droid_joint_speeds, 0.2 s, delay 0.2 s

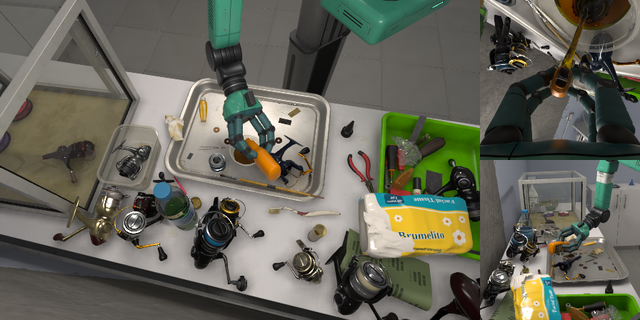R joints 99 64 109 91 66 74, 212 -483 98, 89 -20 -41, 4 93 -36, 14, tips 19 -10 145, 18 20 146, -18 18 146, -18 -21 146. Torso joints 820. Camera 456 -666 681, -38 21 -90, 54 84 -3

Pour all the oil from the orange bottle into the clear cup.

[0.09, 0.19, -0.16, -0.08, 0.34, 0.06, 1.00, 0.000, 0.000, 0.000, 0.000, 0.000, 0.000, 0.000, 0.000, 0.000, 0.000, 0.000, 0.000, 0.000]
